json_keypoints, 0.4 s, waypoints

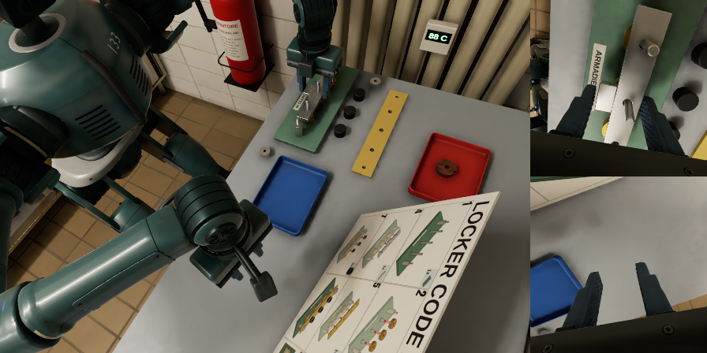R 487 -166 126, 0 1 -100, -25 -97 -1, 38. L 420 281 56, -1 0 -100, 100 -4 -1, 50. Base. Camera 650 -254 655, -33 39 -86, 89 44 -14
{"right": {"points": [487.1, -166.5, 246.2, 494.7, -137.4, 126.4, 480.1, -193.9, 126.0]}, "left": {"points": [421.4, 281.4, 176.0, 455.2, 279.6, 55.7, 385.2, 282.4, 56.3]}, "base": [0.0, 0.0, 0.000]}

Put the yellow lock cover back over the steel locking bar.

{"right": {"points": [486.7, -166.5, 246.4, 494.4, -137.4, 126.6, 479.7, -193.9, 126.2]}, "left": {"points": [421.0, 281.9, 181.1, 459.1, 280.0, 60.7, 380.5, 283.0, 61.4]}, "base": [0.0, 0.1, 0.000]}
